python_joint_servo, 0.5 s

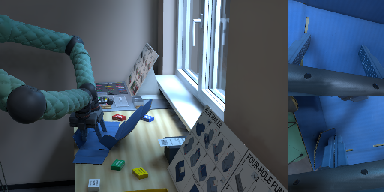R joints 73 39 -101 117 71 -62 -3, 602 -30 41, -1 26 -97, 99 -11 -4, 0. L joints 69 39 -99 114 47 -73 78, 673 79 17, 31 -4 -95, -12 -99 0, 90. Torso joints 721. Base. Camera 836 -1844 798, 2 95 -30, 100 -2 0
right.servo_j([1.275, 0.686, -1.770, 2.034, 1.233, -1.077, -0.055])
right.gripper.move(0.000)
left.servo_j([1.199, 0.683, -1.726, 1.997, 0.813, -1.266, 1.354])
left.gripper.move(0.090)
torso.move(0.721)
base.move(0.000, 0.000, 0.000)

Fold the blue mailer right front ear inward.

right.servo_j([1.378, 0.651, -1.791, 1.996, 1.298, -1.240, -0.061])
right.gripper.move(0.005)
left.servo_j([1.187, 0.676, -1.734, 1.980, 0.800, -1.254, 1.354])
torso.move(0.719)
base.move(0.000, 0.000, 0.001)
